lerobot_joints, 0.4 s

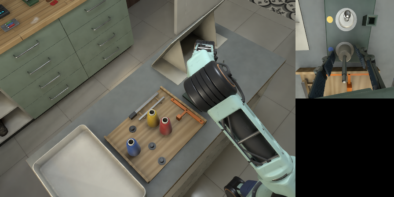R joints -9 51 -48 97 46 53 18, 504 -217 52, 0 -1 -100, -97 -25 0, 59. Torso joints 398. Base. Camera 176 304 968, 44 -31 -84, -69 -71 -9
{"j1.pos": -8.9, "j2.pos": 51.1, "j3.pos": -47.9, "j4.pos": 97.1, "j5.pos": 45.8, "j6.pos": 53.1, "j7.pos": 18.0, "grip.pos": 43, "t1.pos": 398.5, "forward.pos": 0.0, "left.pos": 0.0, "turn_left.pos": 0.0}

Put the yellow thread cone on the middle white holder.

{"j1.pos": -10.2, "j2.pos": 49.0, "j3.pos": -49.4, "j4.pos": 97.1, "j5.pos": 43.9, "j6.pos": 55.0, "j7.pos": 19.5, "grip.pos": 43, "t1.pos": 398.6, "forward.pos": -0.1, "left.pos": 0.0, "turn_left.pos": 0.0}
